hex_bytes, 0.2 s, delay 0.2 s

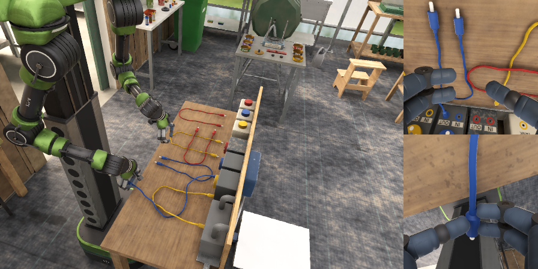R -260 1040 773, -3 100 5, -51 3 -86, 6, tips 0 -9 126, 12 13 131, -12 14 131. L -96 956 1006, 30 93 -21, 36 9 93, 31, tips 0 25 129, 12 -23 130, -12 -23 130. Base. Camera 1895, 5 67 74, 100 -8 0

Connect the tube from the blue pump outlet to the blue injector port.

92486A7217EE922500FFF8008008008008008008008008008018047FF800800800C1D800800800800800800800800800800800800
